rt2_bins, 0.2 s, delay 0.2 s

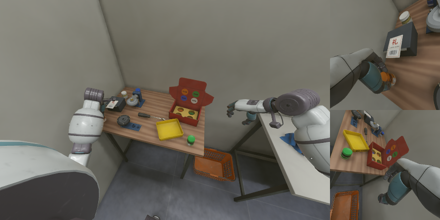R 661 -200 206, 22 -12 -97, 47 88 0, 56, tips 22 20 153, 30 96 155, 6 97 154. L 472 675 66, -25 8 -96, -59 -80 9, 36, tips 22 -29 153, 30 -83 154, 6 -88 155. Base. Head 22 46. Camera 139 30 681, 65 26 -72, 37 -93 0

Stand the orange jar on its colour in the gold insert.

0 128 128 128 128 128 128 135 128 128 128 128 128 128 128 128 128 133 116 152 128 128 108 210 127 127 128 128 128 128 128 128 128 128 128 128 128 128
